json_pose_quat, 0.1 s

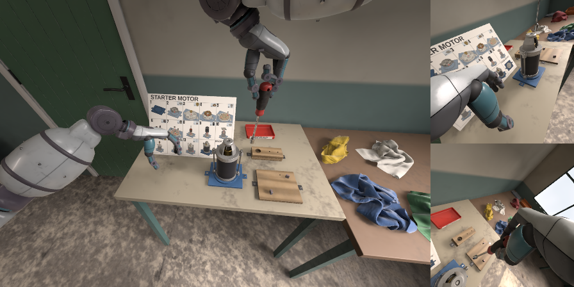R 654 -90 402, -13 -8 -99, 30 -95 4, 12, tips 21 36 153, 23 81 154, 9 55 79. L 618 245 125, -18 -25 -95, -81 58 0, 84, tips 22 -6 153, 34 -110 155, 9 -110 154. Base. Camera 206 9 610, 72 7 -69, 9 -100 0
{"right": {"position": [0.654, -0.090, 0.402], "rotation": [0.029, 0.986, 0.150, -0.068], "gripper": 0.012, "thumb": [0.021, 0.036, 0.153], "index": [0.023, 0.081, 0.154], "middle": [0.009, 0.055, 0.079]}, "left": {"position": [0.618, 0.245, 0.125], "rotation": [0.140, 0.451, -0.879, 0.070], "gripper": 0.084, "thumb": [0.022, -0.006, 0.153], "index": [0.034, -0.110, 0.155], "middle": [0.009, -0.110, 0.154]}, "base": [0.000, 0.000, 0.000]}

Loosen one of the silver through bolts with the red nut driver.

{"right": {"position": [0.649, -0.064, 0.400], "rotation": [0.026, 0.995, -0.049, -0.080], "gripper": 0.000, "thumb": [0.027, 0.078, 0.135], "index": [0.031, 0.041, 0.136]}, "left": {"position": [0.618, 0.244, 0.126], "rotation": [0.139, 0.451, -0.879, 0.071], "gripper": 0.085, "thumb": [0.022, -0.005, 0.153], "middle": [0.009, -0.111, 0.154]}}
